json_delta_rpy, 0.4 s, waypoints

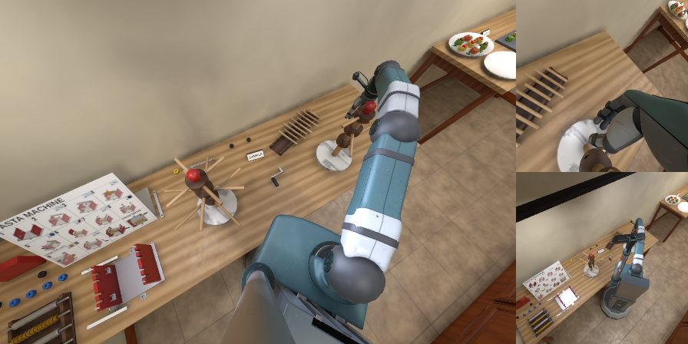R 738 83 1078, -45 27 -85, 78 -34 -52, 17, tips 16 31 124, 24 62 125, 6 63 125. Base. Camera -5 200 1737, 38 19 -90, 45 -89 0

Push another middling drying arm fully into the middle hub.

{"arm": {"position": {"x": -13.6, "y": 39.5, "z": -17.1}, "rotation": {"roll": -2.8, "pitch": -0.5, "yaw": 28.4}, "thumb": {"thumb_x": 0.2, "thumb_y": -0.3, "thumb_z": 0.0}, "index": {"index_x": 0.0, "index_y": -0.1, "index_z": 0.0}, "middle": {"middle_x": 0.4, "middle_y": -0.2, "middle_z": -0.1}}}
